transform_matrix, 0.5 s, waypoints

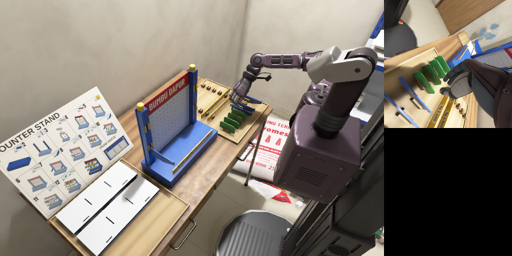R 353 -375 109, 26 -5 -96, 6 100 -3, 14, tips 12 26 105, 17 53 105, 3 53 105, -11 53 102, -23 55 92. Base. Camera 172 545 873, 29 -64 -72, -91 -41 0
matrix: -0.964 0.060 0.261 0.353 0.049 0.998 -0.046 -0.375 -0.263 -0.032 -0.964 0.109; gripper: 0.014; thumb: 0.012 0.026 0.105; index: 0.017 0.053 0.105; middle: 0.003 0.053 0.105; ring: -0.011 0.053 0.102; little: -0.023 0.055 0.092
base: 0.000 0.000 0.000

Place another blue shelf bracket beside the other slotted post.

matrix: -0.969 0.059 0.239 0.303 0.047 0.997 -0.054 -0.514 -0.241 -0.041 -0.970 0.078; gripper: 0.015; thumb: 0.012 0.025 0.104; middle: 0.003 0.054 0.105; ring: -0.011 0.054 0.102
